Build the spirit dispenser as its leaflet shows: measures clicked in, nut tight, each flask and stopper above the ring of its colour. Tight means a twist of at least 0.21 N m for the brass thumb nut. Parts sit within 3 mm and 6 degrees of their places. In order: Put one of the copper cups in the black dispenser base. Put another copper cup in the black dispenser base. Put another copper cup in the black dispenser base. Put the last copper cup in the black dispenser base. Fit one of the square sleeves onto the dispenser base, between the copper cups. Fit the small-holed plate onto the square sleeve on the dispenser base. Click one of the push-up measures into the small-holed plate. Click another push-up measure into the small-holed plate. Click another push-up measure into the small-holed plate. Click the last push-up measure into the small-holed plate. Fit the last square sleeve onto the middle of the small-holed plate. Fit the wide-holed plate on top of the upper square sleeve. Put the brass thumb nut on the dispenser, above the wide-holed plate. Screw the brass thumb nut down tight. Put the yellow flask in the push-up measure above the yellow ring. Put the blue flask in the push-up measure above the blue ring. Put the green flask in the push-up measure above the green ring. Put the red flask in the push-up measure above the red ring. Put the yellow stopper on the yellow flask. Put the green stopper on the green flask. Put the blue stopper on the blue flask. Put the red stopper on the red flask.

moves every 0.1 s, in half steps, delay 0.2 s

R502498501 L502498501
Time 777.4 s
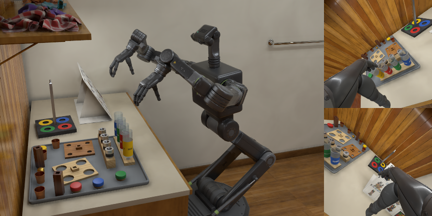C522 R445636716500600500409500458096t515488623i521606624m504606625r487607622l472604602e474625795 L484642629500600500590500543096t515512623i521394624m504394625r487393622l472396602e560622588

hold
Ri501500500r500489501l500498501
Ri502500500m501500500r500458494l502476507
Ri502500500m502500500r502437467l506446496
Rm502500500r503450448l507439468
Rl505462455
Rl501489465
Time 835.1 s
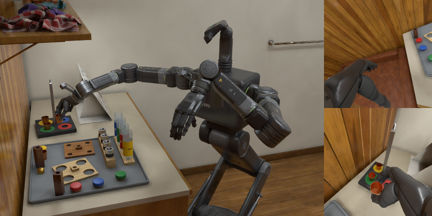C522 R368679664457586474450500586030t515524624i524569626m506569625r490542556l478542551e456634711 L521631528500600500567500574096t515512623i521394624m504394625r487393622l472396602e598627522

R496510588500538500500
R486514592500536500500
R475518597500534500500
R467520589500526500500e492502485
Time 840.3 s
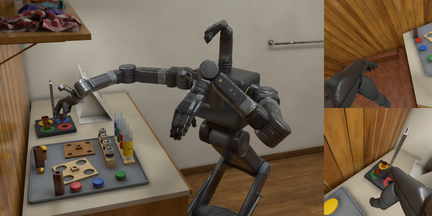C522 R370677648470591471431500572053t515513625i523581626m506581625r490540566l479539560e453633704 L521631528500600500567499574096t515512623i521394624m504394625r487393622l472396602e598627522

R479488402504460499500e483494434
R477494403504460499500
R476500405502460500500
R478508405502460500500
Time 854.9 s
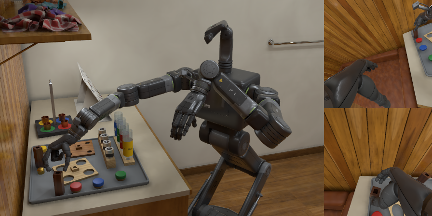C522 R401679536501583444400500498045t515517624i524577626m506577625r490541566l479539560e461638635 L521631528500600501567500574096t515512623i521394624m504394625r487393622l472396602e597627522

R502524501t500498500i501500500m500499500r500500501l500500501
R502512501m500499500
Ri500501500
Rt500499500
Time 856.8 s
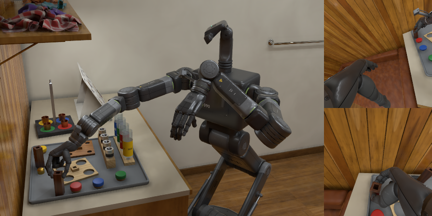C522 R400685536501583444400500498025t515525624i524565625m507565625r490540564l479540558e462642634 L521631528500600501567499574096t515512623i521394624m504394625r487393622l472396602e597627522

Rr500500497l500500498
Rr500500497l501501498
R501492504
R501468506500502500500r500501497l500501498
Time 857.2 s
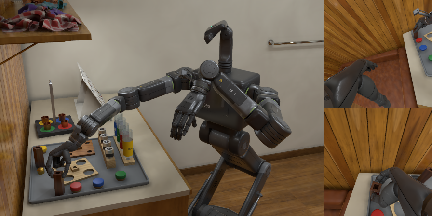C522 R401685536501583444400500498025t516525624i524565625m506565625r490540561l479540555e462642634 L521631528500600501567500574096t515512623i521394624m504394625r487393622l472396602e597627522

R500442516500506500500
R497428544498516500500e470464545
R489428579500526500500r499501498l500501498
R485434601500534500500
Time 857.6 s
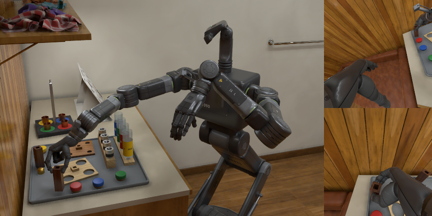C522 R400678538499583444400500501025t516525624i524565625m506565625r490541558l479541553e461639636 L521631528500600501567499574096t515512623i521394624m504394625r487393622l472396602e597627522

R482438608500536500500
R480444606500534500500m500491497r500502499
R478446607501534498500
R476448607501534498500e485474564
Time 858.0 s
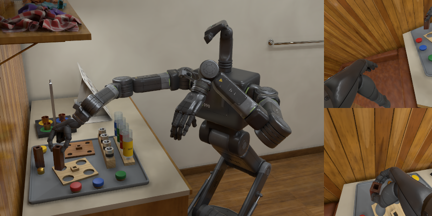C522 R396666557486583445403499523025t516525624i524565625m506565625r490542556l478542551e453633651 L521631528500600501567499574096t515512623i521394624m504394625r487393622l472396602e597627522

R476448607500534500500e488472559
R472452608500532500500e492476558
R470452607502532500500
R465454606501530498500
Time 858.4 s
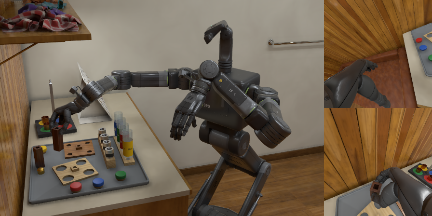C522 R391656578474582450411500545025t515525624i524565625m507565625r490543555l478542551e450629665 L521631528500600501567499574096t515512623i521394624m504394625r487393622l472396602e597627522

R465458604502530500500
R463458604500530500500
R463456604500528500500
R461454605500526500500e503482543
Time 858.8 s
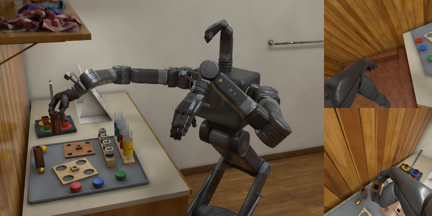C522 R383648600465583457422500563025t515525624i524565625m507565625r490543555l478542551e449625675 L521631528500600501567499574096t515512623i521394624m504394625r487393622l472396602e598627522

R462456603500526500500e503480536
R464454602502524500500e505482534
R463454604502524500500e506484533
R465454604500522500500
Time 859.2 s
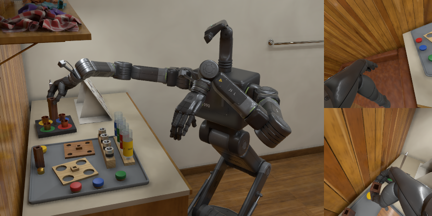C522 R374639621458583463435501576025t515525624i524565625m507565625r490543555l478542551e449622684 L521631528500600500567499574096t515512623i521394624m504394625r487393622l472396602e598627522

R465452604500520502500
R467452605500518502500
R469452603500516500500
R469450603500516500500
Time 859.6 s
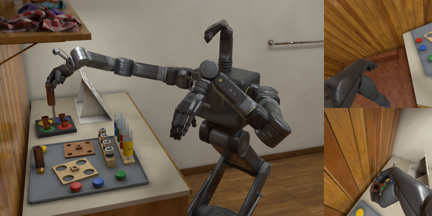C522 R366630642453583470447500585025t515525624i524565625m507565625r490543555l478542551e451619691 L521631528500600500567500574096t515512623i521394624m504394625r487393622l472396602e598627522

R469450605500514500500
R471450606500512502500
R472450608500508502500
R473452604500506502500e509476512
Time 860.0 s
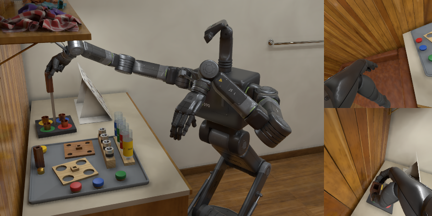C522 R359621664451583475456501590025t515525624i524565625m507565625r490543555l478542551e452617695 L521631528500600500567499574096t515512623i521394624m504394625r487393622l472396602e598627522

R476458599500506500500e510470506
R483468579
R489476554
R496488526
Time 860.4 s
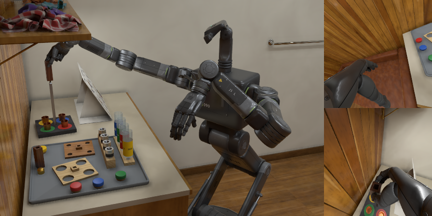C522 R354613684450583477460501592025t515525624i524565625m507565625r490543555l478542551e453612697 L521631528500600500567499574096t515512623i521394624m504394625r487393622l472396602e598627522

R500496508
hold
hold
R504496499500500502500
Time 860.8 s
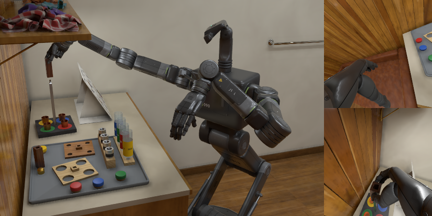C522 R352612690450583477460501592025t515525624i524565625m507565625r490543555l478542551e454610697 L521631528500600500567500574096t515512623i521394624m504394625r487393622l472396602e598627522

hold
hold
hold
hold
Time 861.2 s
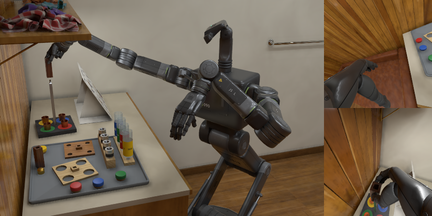C522 R352612689449583478460500592025t515525624i524565625m507565625r490543555l478542551e454610698 L521631528500600500567500574096t515512623i521394624m504394625r487393622l472396602e598627522

R506496499
R507496496
hold
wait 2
R502498501500500498500
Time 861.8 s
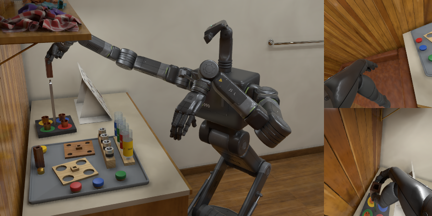C522 R352612689449583477460500592025t515525624i524565625m507565625r490543555l478542551e454611698 L521631528500600500567499574096t515512623i521394624m504394625r487393622l472396602e598627522

R502500501499500494500
R502500501498500492500
R504502499499500494500
R502508501499500496500
R502512500501500496500
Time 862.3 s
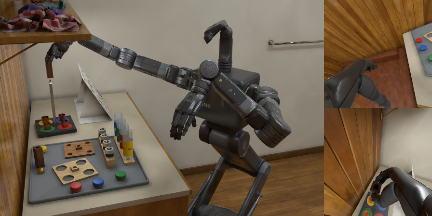C522 R352613689452584477460502592025t515525624i524565625m507565625r490543555l478542551e453609696 L521631528500600500567500574096t515512623i521394624m504394625r487393622l472396602e598627522

R502514501
R504514499
R504516501
R504516501
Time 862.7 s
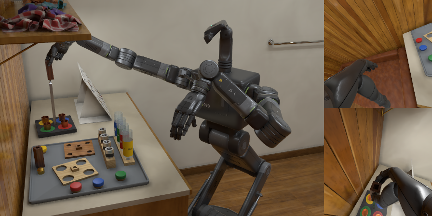C522 R352615689454586477460503592025t515525624i524565625m507565625r490543555l478542551e453610695 L521631528500600500567500574096t515512623i521394624m504394625r487393622l472396602e598627522

R504516501
R504516499
R504520499
R504530501
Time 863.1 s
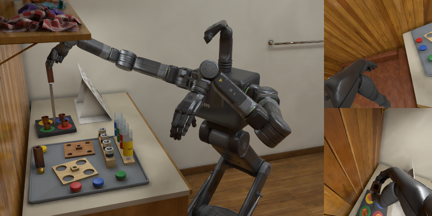C522 R352619689454586477460503592025t515525624i524565625m507565625r490543555l478542551e453613697 L521631528500600500567500574096t515512623i521394624m504394625r487393622l472396602e598627522

R501548504
R500562502
R500574502
R500582502
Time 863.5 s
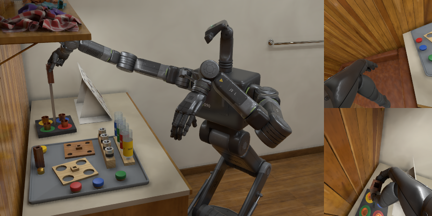C522 R353624689454586477460503592025t516525624i524565625m507565625r490543555l478542551e453616700 L521631528500600501567500574096t515512623i521394624m504394625r487393622l472396602e597627522

R500586502
R500586502
R501584504
R502580501t500509498i499493499m500495499e507520521
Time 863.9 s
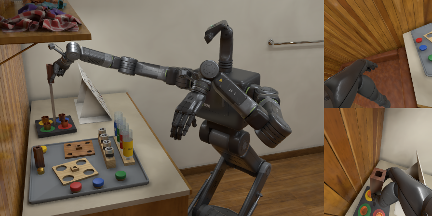C522 R352639689454585477460503592025t517525624i524565625m507565625r490543555l478542551e454623706 L521631528500600500567500574096t515512623i521394624m504394625r487393622l472396602e597627522

R502578501t500510497i499494499m500494498e506512517
R502582500t500512497e505518511
R500582500t500515496i499492498m499494499e501522506
R500582498t500515495m500496500e501518504
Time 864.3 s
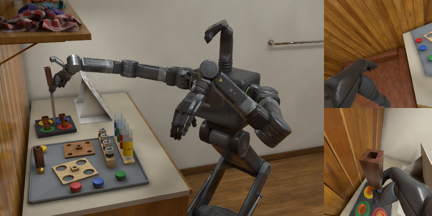C522 R353655689454586477460503592009t517534622i524559624m506558623r490543555l478542551e456627710 L521631528500600500567500574096t515512623i521394624m504394625r487393622l472396602e597627522

R500578498t500516495m500494499
R502570500i498492498m500494498
R500558500
R500546498
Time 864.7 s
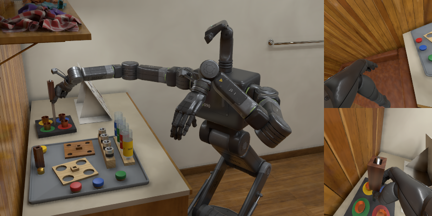C522 R353670689454586477460503592008t517535623i524559625m506557623r490543555l478542551e456631712 L521631528500600500567500574096t515512623i521394624m504394625r487393622l472396602e597627522

R500534498500500498500
R500524498
R500516498
hold
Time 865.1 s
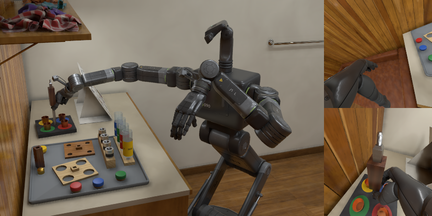C522 R353679689454586477460503592008t517535623i523558625m506557624r490543555l478542551e456633711 L521631528500600500567500574096t515512623i521394624m504394625r487393622l472396602e597627522

hold
R500484498
R500458498
R500434498t500517494i499489496m499492497
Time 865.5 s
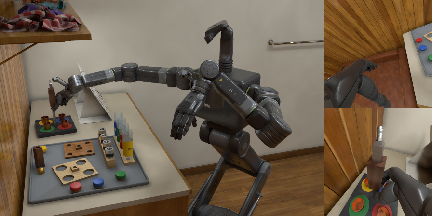C522 R353680689454586477460504592008t517535623i523558625m506557624r490543555l478542551e456633711 L521631528500600500567500574096t515512623i521394624m504394625r487393622l472396602e597627522

R501416498
R504408499t504519494
R504408499
R504402499t505519493
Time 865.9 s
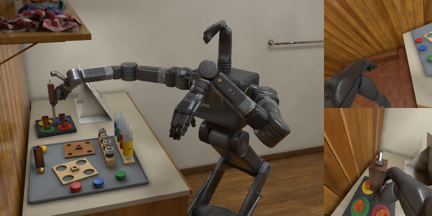C522 R352670689455586477461504592008t513534623i524558625m505556624r490543555l478542551e456631711 L520631528500600500567499574096t515512623i521394624m504394625r487393622l472396602e598627522

R504402499
R504406499
R504412499
R504412499e493472481
